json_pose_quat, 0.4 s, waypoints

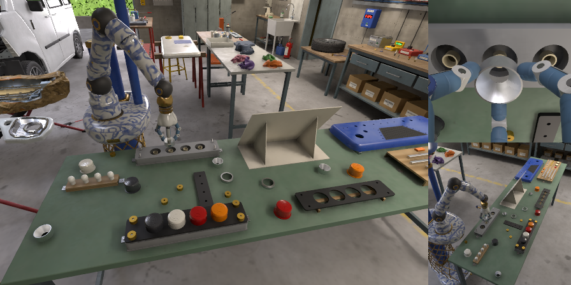R 326 310 98, 1 0 -100, 50 87 0, 44, tips 0 -31 147, 25 14 147, -27 14 147. Base. Camera 1244 325 700, -81 18 -57, 20 98 1
{"arm": {"position": [0.326, 0.310, 0.098], "rotation": [0.004, 0.258, 0.966, 0.000], "gripper": 0.044, "thumb": [0.000, -0.031, 0.147], "index": [0.025, 0.014, 0.147], "middle": [-0.027, 0.014, 0.147]}, "base": [0.000, 0.000, 0.000]}

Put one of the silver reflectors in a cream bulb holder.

{"arm": {"position": [0.326, 0.310, 0.091], "rotation": [0.004, 0.258, 0.966, 0.001], "gripper": 0.029, "thumb": [0.000, -0.020, 0.143], "index": [0.011, 0.006, 0.142], "middle": [-0.013, 0.006, 0.142]}}
